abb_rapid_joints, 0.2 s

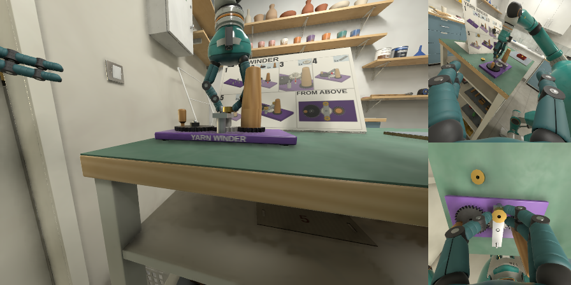R joints 143 45 -91 87 -65 87 -16, 517 -15 71, 1 -1 -100, -8 -100 1, 20, tips 0 -21 145, 12 15 147, -12 15 146. L joints 28 53 48 114 -48 82 -110, 407 315 156, 33 -94 -7, -88 -33 33, 126, tips 0 75 145, 12 -74 147, -12 -74 147. Torso joints 337. Base. Camera 182 4 44, 98 4 -18, 4 -100 0
T_ROB_R: MoveAbsJ [142.5,45.2,-91.3,86.8,-65.1,87.0,-16.3], vmax, fine, tool0;
T_ROB_R: g_MoveTo 19.5;
T_ROB_R: Set_thumb [0.0,-21.4,145.3];
T_ROB_R: Set_index [11.5,15.0,146.6];
T_ROB_R: Set_middle [-11.5,15.5,146.4];
T_ROB_L: MoveAbsJ [28.3,52.9,48.5,113.9,-48.5,82.1,-110.3], vmax, fine, tool0;
T_ROB_L: g_MoveTo 126.1;
T_ROB_L: Set_thumb [0.0,75.1,145.4];
T_ROB_L: Set_index [11.5,-74.1,146.5];
T_ROB_L: Set_middle [-11.5,-74.1,146.5];
Set_torso [337.1];
Set_base [0.0,0.0,0.0];

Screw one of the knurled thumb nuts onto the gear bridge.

T_ROB_R: MoveAbsJ [141.6,45.2,-89.9,86.6,-65.8,88.0,-22.2], vmax, fine, tool0;
T_ROB_R: g_MoveTo 23.6;
T_ROB_R: Set_thumb [0.0,-23.8,145.2];
T_ROB_R: Set_index [11.5,18.0,146.6];
T_ROB_R: Set_middle [-11.5,18.1,146.4];
Set_base [-0.2,0.0,0.0];
